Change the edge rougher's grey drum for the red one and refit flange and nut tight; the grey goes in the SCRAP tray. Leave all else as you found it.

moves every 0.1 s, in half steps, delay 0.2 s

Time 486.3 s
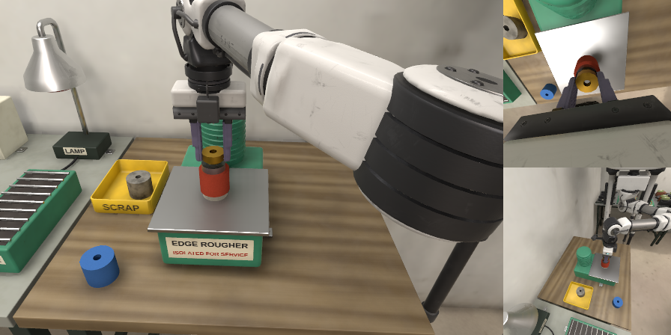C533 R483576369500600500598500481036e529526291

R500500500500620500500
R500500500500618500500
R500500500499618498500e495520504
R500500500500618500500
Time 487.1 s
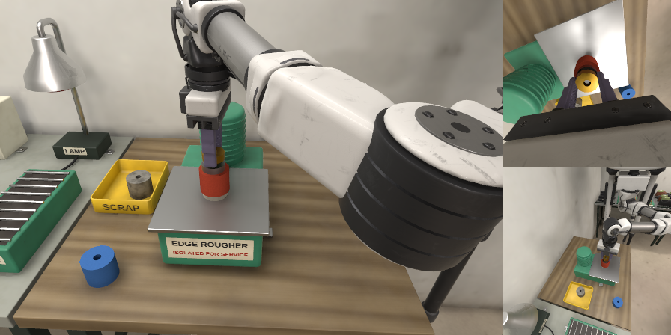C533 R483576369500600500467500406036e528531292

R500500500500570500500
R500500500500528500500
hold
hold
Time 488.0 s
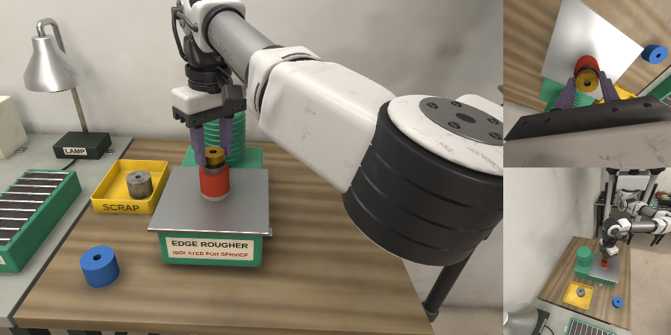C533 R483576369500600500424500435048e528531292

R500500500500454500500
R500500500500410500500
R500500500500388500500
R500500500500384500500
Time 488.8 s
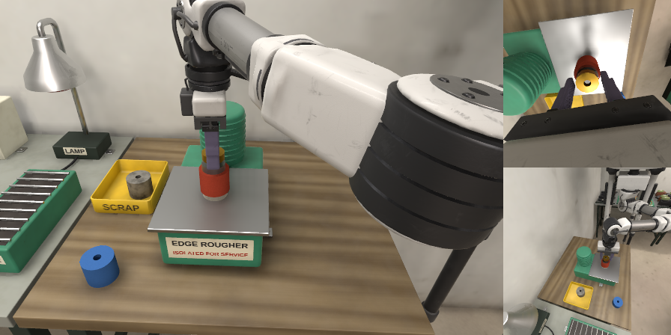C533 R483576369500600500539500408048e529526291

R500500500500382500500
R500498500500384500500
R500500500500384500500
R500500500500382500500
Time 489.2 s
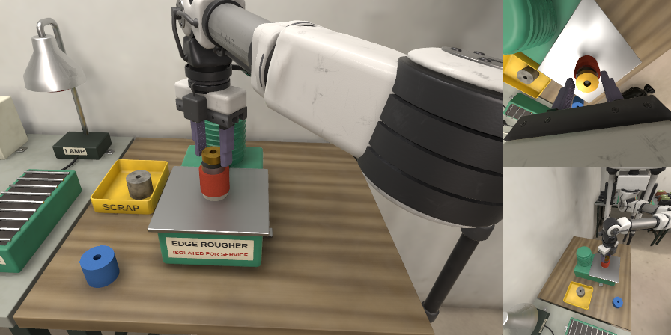C533 R483576370500600500591500459048e530522292

R500500500500382500500
R500498500500382500500
R500500500500384500500
R500500500501384502500
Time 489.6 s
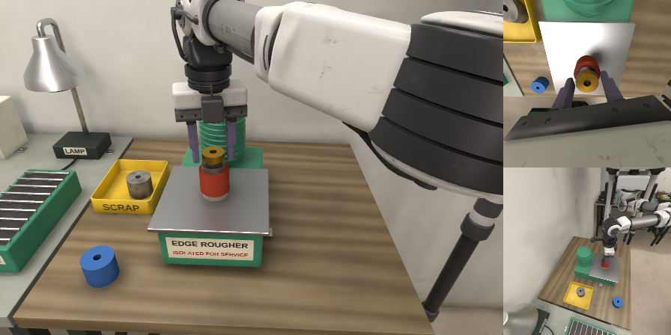C533 R483576369500600500591500541048e531517292

R500500500501382502500
R500500500500382500500
R500500500500384500500
R500500500500384500500e501498502
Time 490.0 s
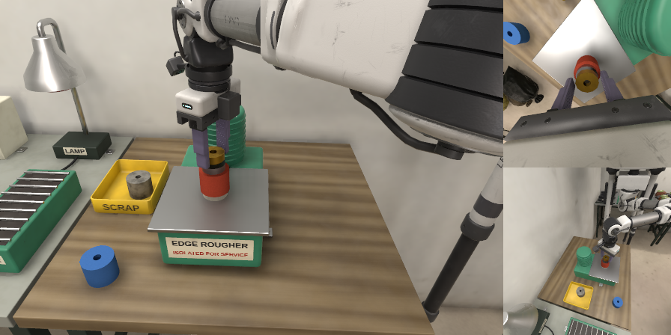C533 R483576369500600500530500595048e532511293

R500500500500382500500
R500500500500382500500e499508498
R500498500500382500500e499506498
R500500500500384500500
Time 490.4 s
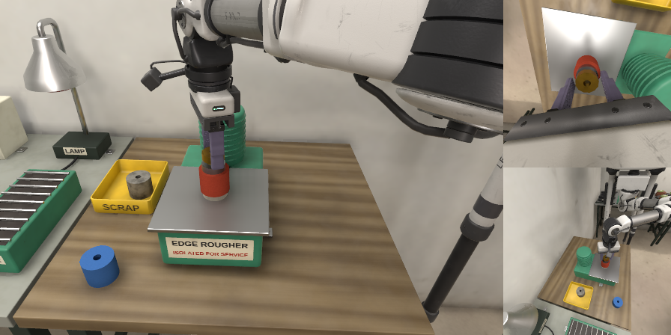C533 R483576369500600500448500586048e533510293

R500500500500384500500e499498502
R500500500500390500460e498508499
R500502500500428500460
R500502500500472500460
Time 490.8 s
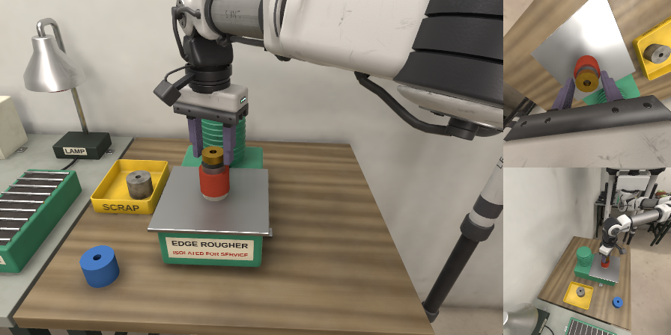C533 R483576369500600500401500513046e532510293

R500500500500496500461
R500500500500508500500
R500500500500548500500
R500500500500590500500
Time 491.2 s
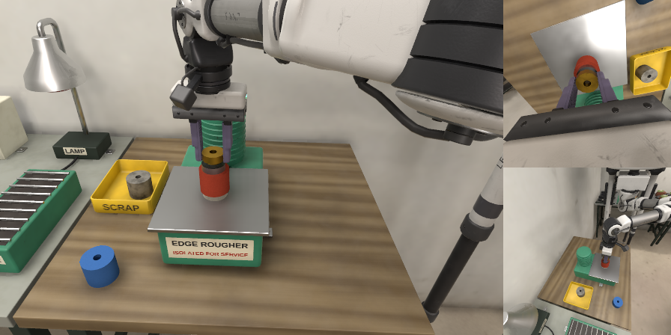C533 R483576369500600500400500510036e533510293

R500500500500614500500
R500500500500618500500
R500500500500618500500e493532496
R500500500500616500500
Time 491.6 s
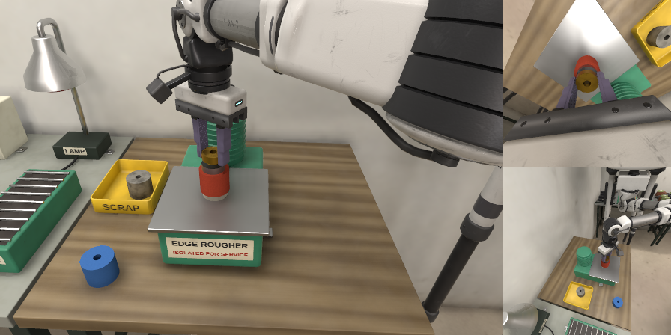C533 R483576369500600500440500580036e531515292

R500500500500616500500
R500500500500618500500
R500500500500618500500
R500500500500618500500
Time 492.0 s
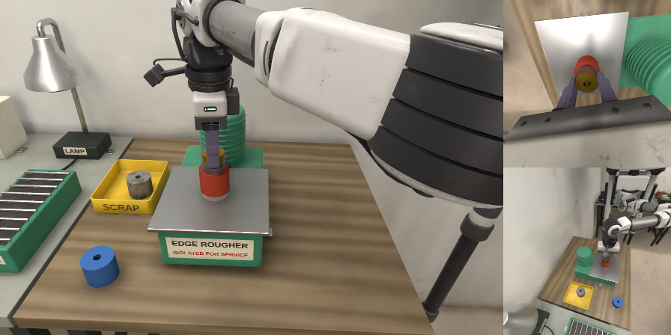C533 R483577369500600500510500600036e530521292

R500500500500618500500
R500500500500618500500
R500500500500618500500e496526499
R500500500500618500500
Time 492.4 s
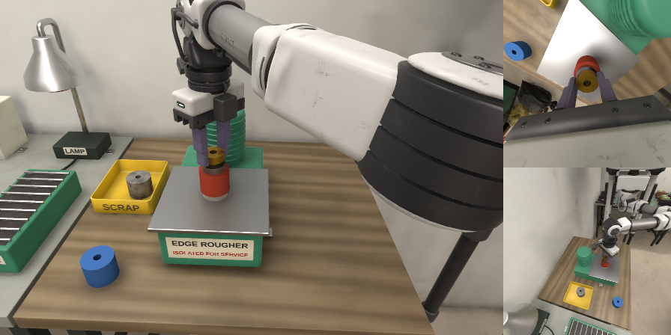C533 R483577369500600500581500558036e529525291

R500500500500616500500
R500500500500616500500
R500500500500618500500
R500500500499618498500
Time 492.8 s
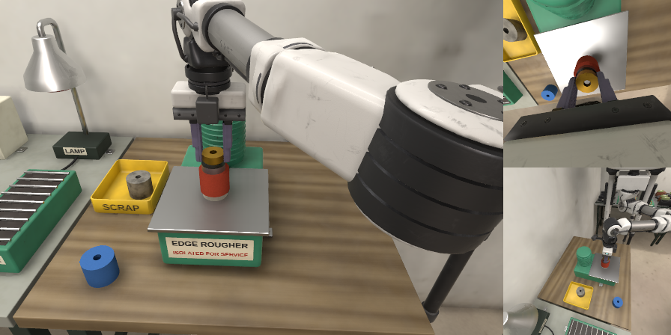C533 R483577369500600500598500478036e529529291

R499500498499618498500
R499500498500618500500
R500500500500618500500
R500500500499618498500e500492500
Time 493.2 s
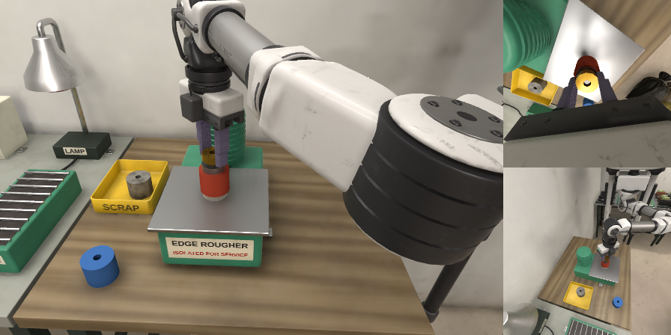C533 R483577369500600500548500412036e528531291

R500500500500618500500e502484499
R498500501500616500500
R498500501500616500500
R498500501500610500500
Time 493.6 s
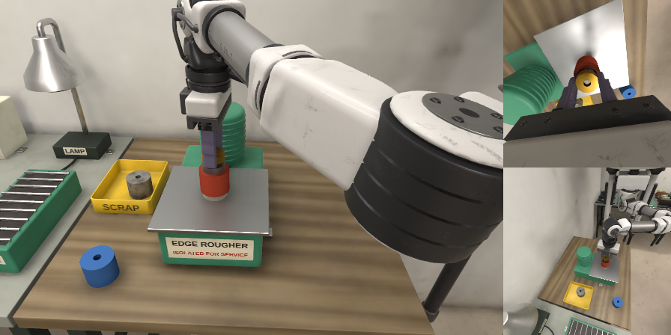C533 R483577369500600500457500410036e528530291

R498500501500572500500
R500500500500528500500
hold
hold
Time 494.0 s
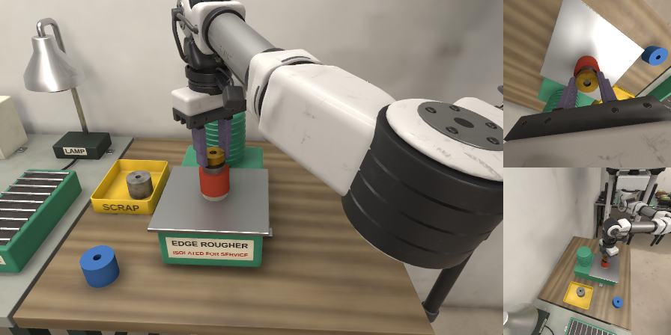C533 R483577369500600500424500435036e528532291

R498500501500500500512
hold
hold
hold
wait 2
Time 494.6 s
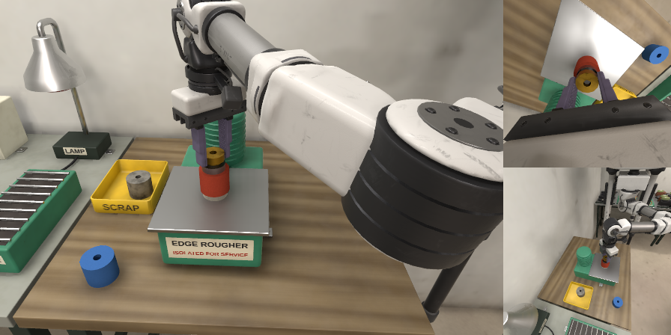C533 R483577369500600500424500435048e528532292

R502500499500474500500
R502500499500430500500
R500500500500396500500
R500500500500384500500
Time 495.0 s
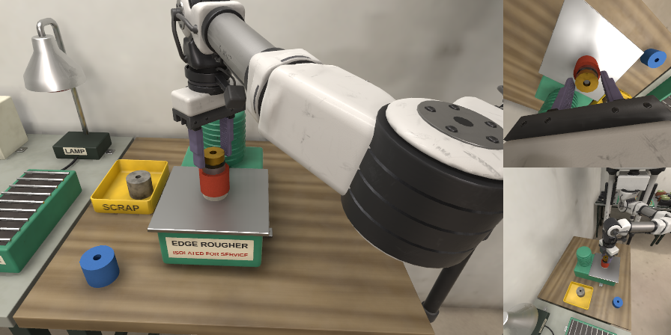C533 R483577369500600500440500420048e528531291

R500500500500382500500
R500500500500382500500
R500500500500384500500
R500498500500384500500
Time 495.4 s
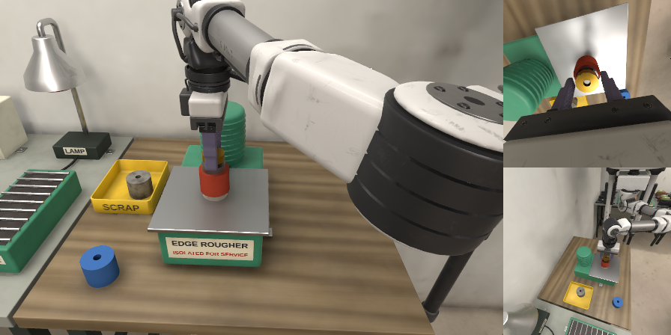C533 R483577369500600500530500404048e529528291

R500498500500382500500
R500500500500382500500
R500500500500382500500
R500500500500382500500e504488499
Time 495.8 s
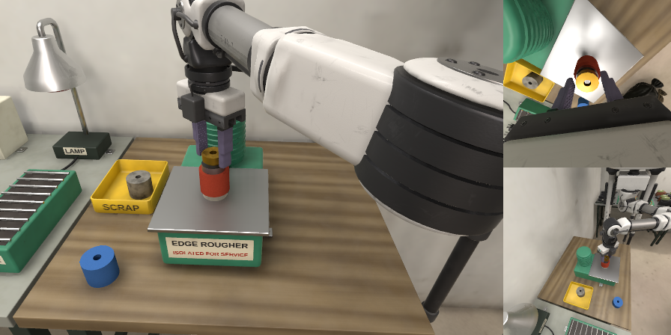C533 R483577369500600500586500449048e529523292

R500500500500384500500
R500500500500384500500
R500500500500382500500
R500500500500382500500
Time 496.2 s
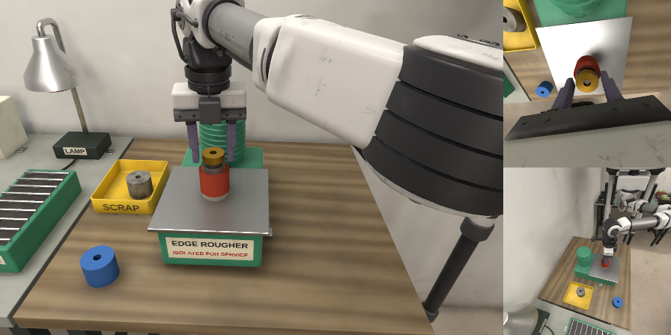C533 R483577369500600500595500530048e530520292

R500500500500382500500
R500500500501384502500
R500500500501384502500
R500500500500382500500
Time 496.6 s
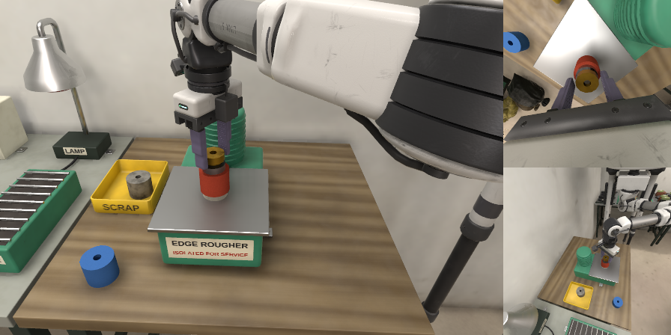C533 R483577369500600500530500595048e532514292

R500500500500382500500
R500500500500384500500e501494502
R500498500500384500500e498508499
R500500500500382500500
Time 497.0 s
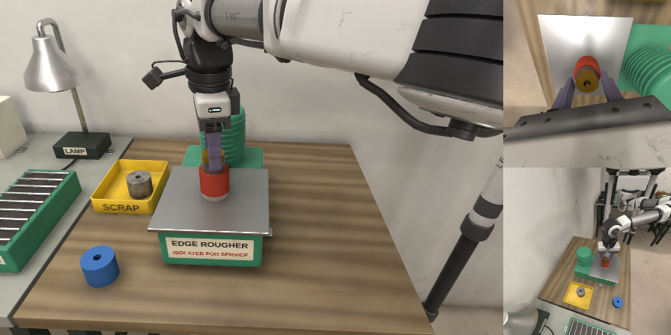C533 R483577369500600500449500586048e533510293

R500500500500382500500e499500502
R501500502500382500500e498504501
R500500500500408500460
R500500500500454500460
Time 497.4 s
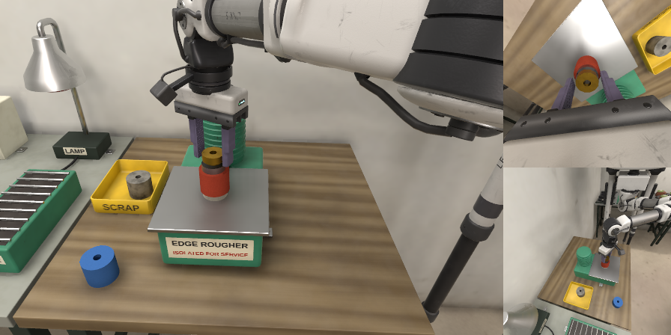C533 R483577369499600500404499529048e532510293

R500500500500488500460
R500500500
R500500500500500500460
R500500500500500500490
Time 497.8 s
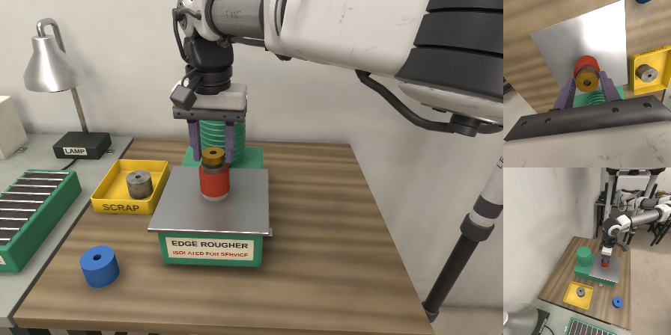C533 R483577369500600500400500508037e533509294

R500500500500526500490
R500500500500570500490
R500500500500604500500
R500500500500616500500
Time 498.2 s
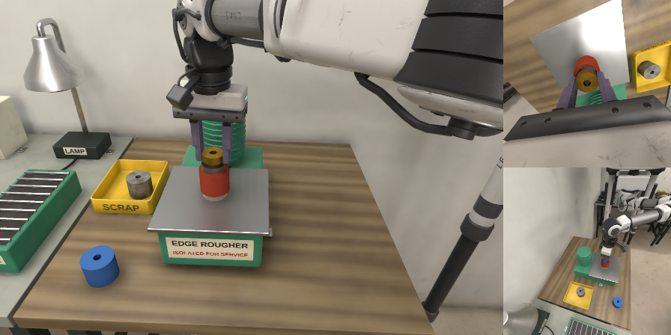C533 R483577369500600500405500530036e532511293

R500500500500616500500
R500500500500616500500e493532496
R500500500500618500500
R500500500500618500500
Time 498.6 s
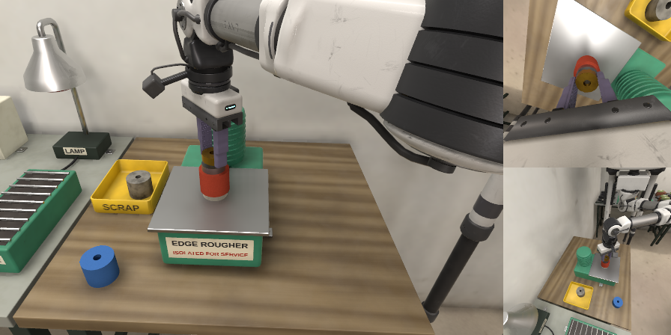C533 R483577369500600500458500591036e531517292

R500500500500618500500
R500500500500618500500
R500500500500618500500
R500500500500618500500
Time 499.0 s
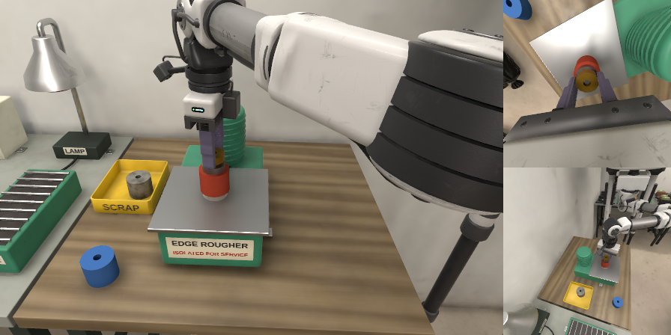C533 R483577369500600500550500587036e530522291

R500500500500616500500
R500500500500616500500
R500500500500618500500e494524502
R500500500500618500500
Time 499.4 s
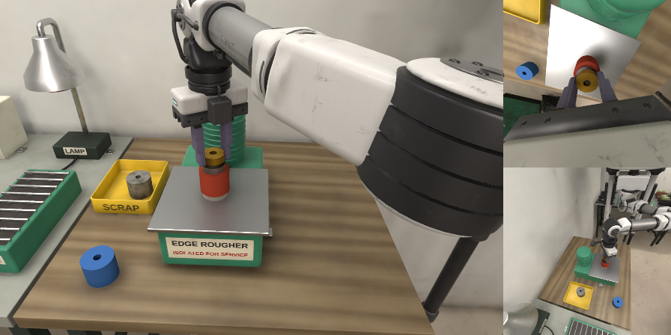C533 R483577369500600500595500531036e529525291

R500500500500618500500
R500500500500618500500
R500500500500618500500
R500500500500618500500
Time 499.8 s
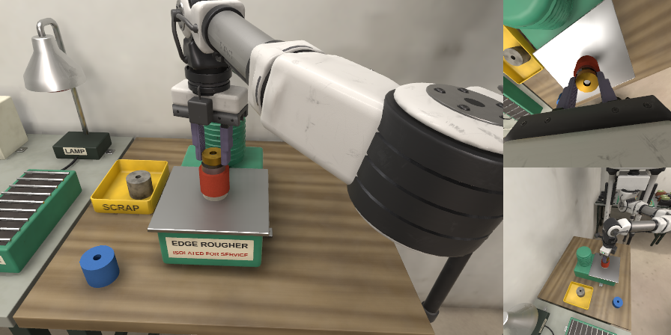C533 R483577369500600500586500449036e529529291

R500500500500616500500
R500500500500616500500
R500500500500618500500
R500500500500618500500e502488499
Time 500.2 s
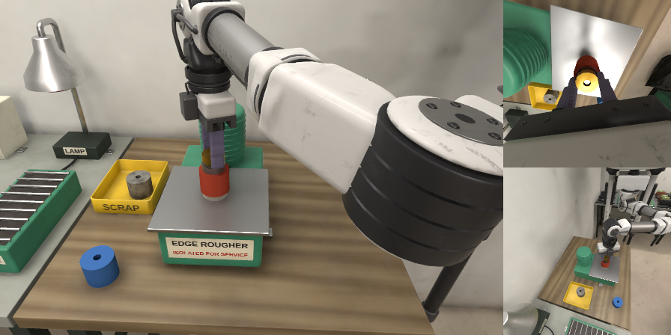C533 R483577369500600500509500400036e528532292

R500500500500618500500
R500500500500618500500
R500500500500592500500
R500500500500546500500
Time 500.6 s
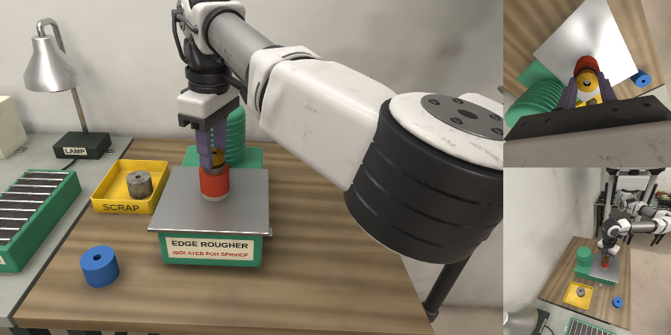C533 R483577369500600500432500427036e528531291

R500500500500514500500
hold
hold
R500500500500500500512
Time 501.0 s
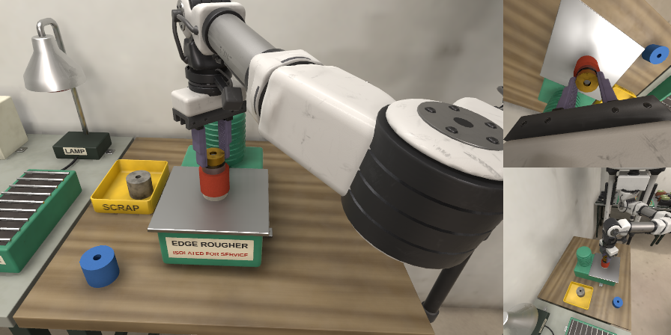C533 R483577369500600500424500436036e528532292

hold
hold
hold
hold
hold
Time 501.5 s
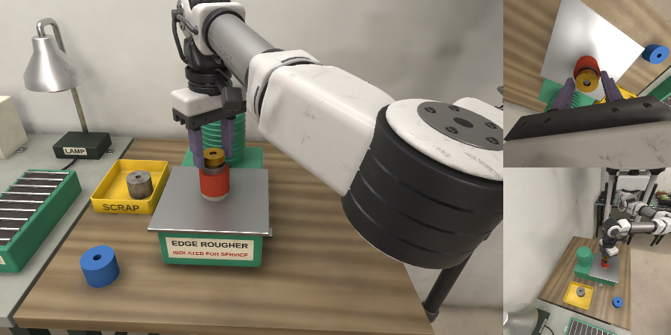C533 R483577369500600500424500436048e528532292

R500500500500474500500
R500500500500426500500
R500500500500392500500
R500500500500380500500
R499500498500380500500
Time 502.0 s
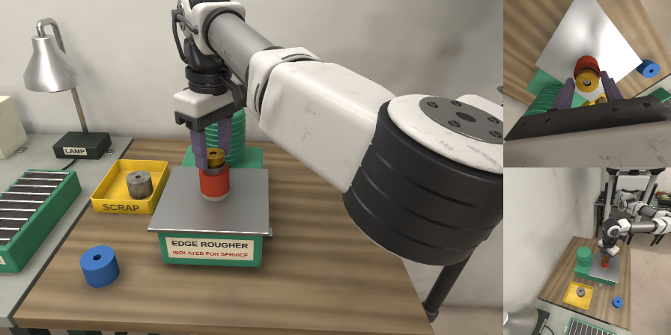C533 R483577370500600500469500405048e528530291

R500500500500380500500
R500500500500378500500
R500498500500378500500
R500500500500378500500
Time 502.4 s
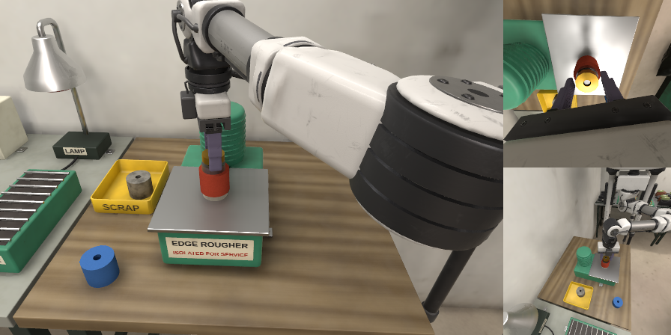C533 R483577369500600500553500415048e529526291

R500500500500380500500
R500500500500380500500
R500500500500378500500
R500500500500378500500
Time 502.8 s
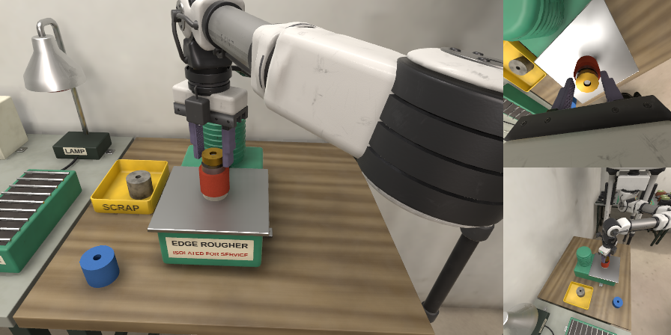C533 R483577369500600500599500485048e530522292

R500500500500380500500
R500500500500380500500
R500500500501378502500
R500498500501378502500
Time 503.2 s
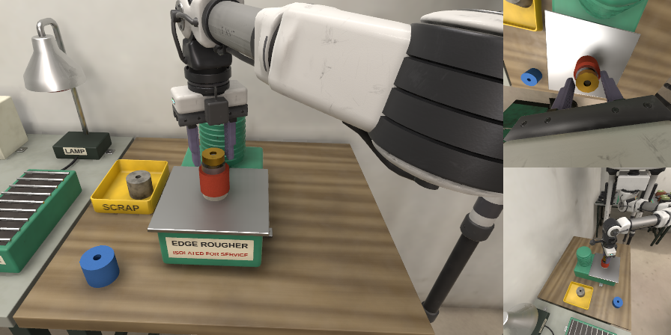C533 R483577369501600500582500558048e531517292

R500500500500380500500
R500500500500406500460
R500500500500452500460
R500500500500486500460
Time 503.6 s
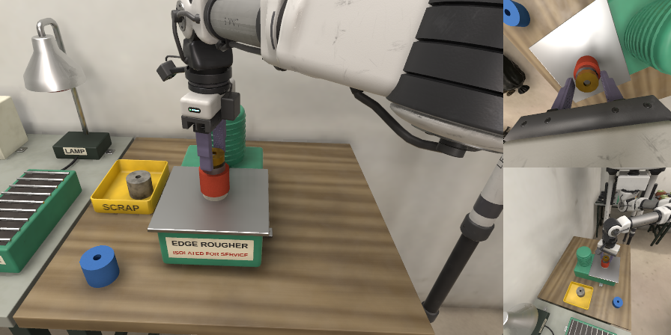C533 R483577369500600500514500599048e532511293

R500500500500498500460
hold
hold
R500500500500526500500
R500500500500572500500
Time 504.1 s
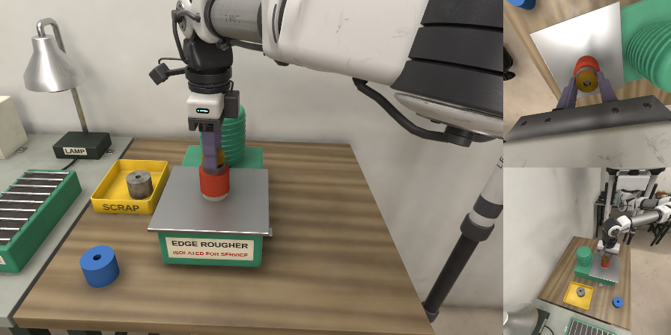C533 R483577369500600500508500600036e532510293

R500500500500606500500
R500500500500618500500
R500500500500620500500
R500500500500620500500
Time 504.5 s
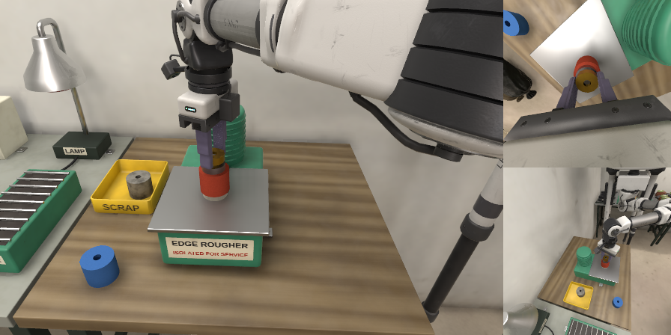C533 R483577369500600500558500581036e531515292

R500500500500620500500
R500500500500620500500
R500500500500620500500
R500500500500620500500
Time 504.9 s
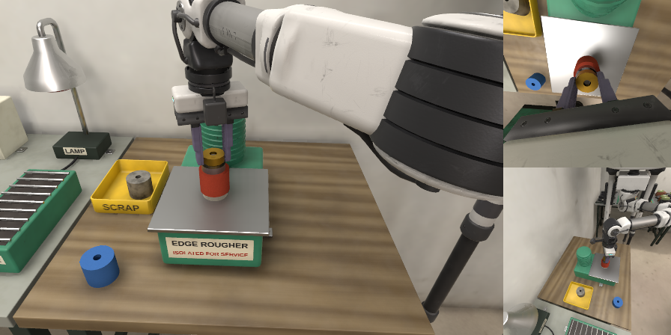C533 R483577369500600500600500509036e530520292

R500500500500620500500
R500500500500620500500
R500500500499618498500
R500500500499618498500
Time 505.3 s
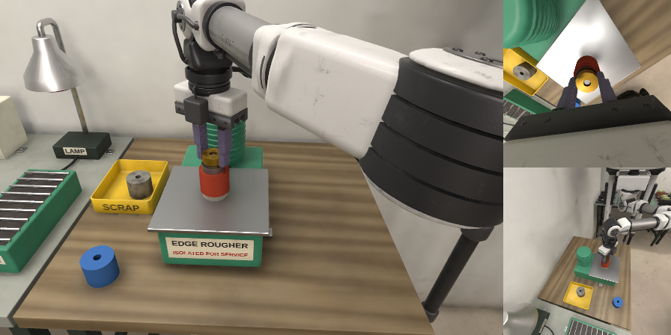C533 R483577369500600500563500423036e529525291

R500500500500606500500
R500500500500584500500
R500500500500566500500
R500500500500560500500e498512501
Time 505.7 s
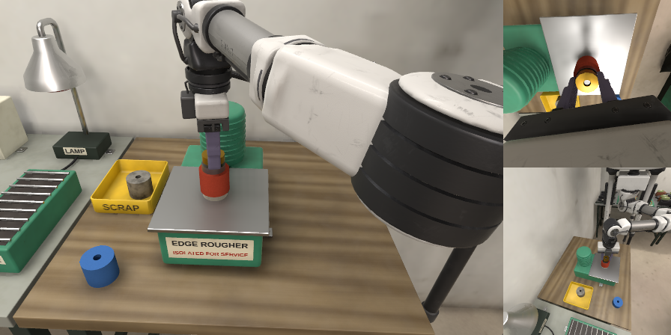C533 R483577369500600500495500400036e529528291

R500500500500558500500
R500500500500560500500
R500500500500548500500
R500500500500526500500
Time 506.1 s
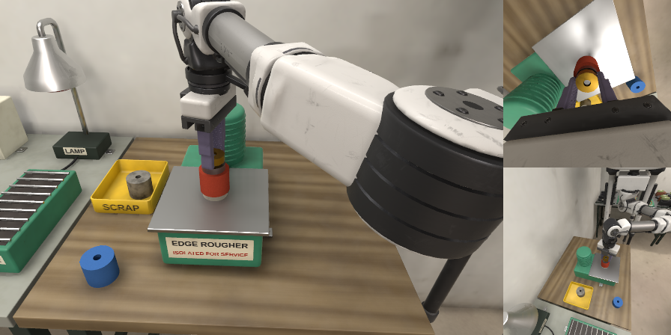C533 R483577369500600500460500408036e529530291

R500500500500512500500
hold
hold
R500500500500508500528
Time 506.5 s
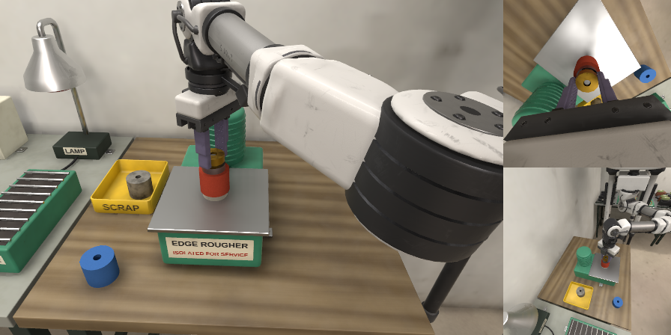C533 R483577369500600500448500415036e529530291

hold
hold
hold
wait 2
R500494500
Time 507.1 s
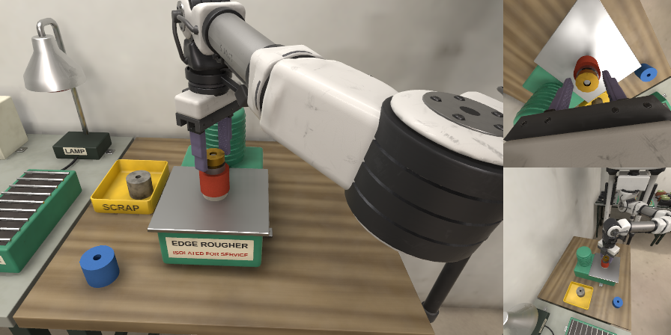C533 R483577369500600500445500416064e529530291

R500486500
R500468500
R502446499
R510428497500500500525
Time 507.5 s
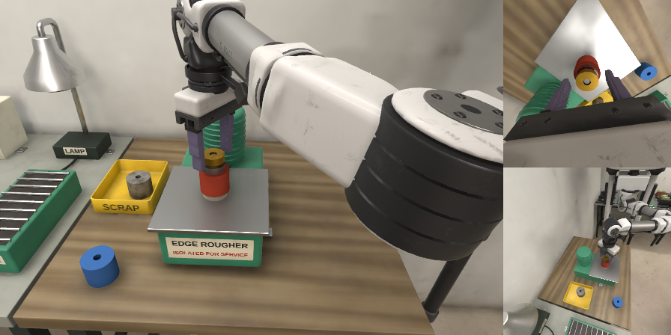C533 R483575369500600500445500417064e529528292

R522418496e518432497
R543422492e530428488
R565434488
R575454486
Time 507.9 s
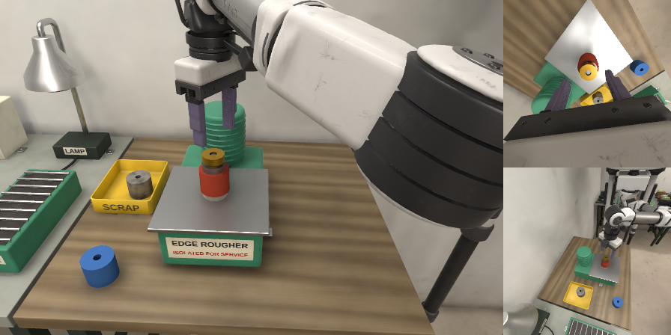C533 R486560369499600500445500417065e532516291

R572468484
R561480487499500498500
R541488491
R522494496
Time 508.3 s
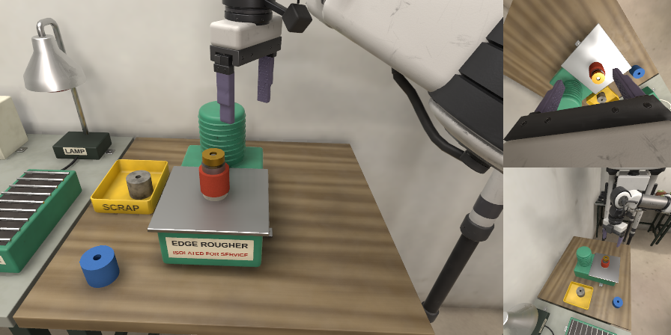C533 R501551366499600500445499417089e539512285

hold
hold
hold
hold
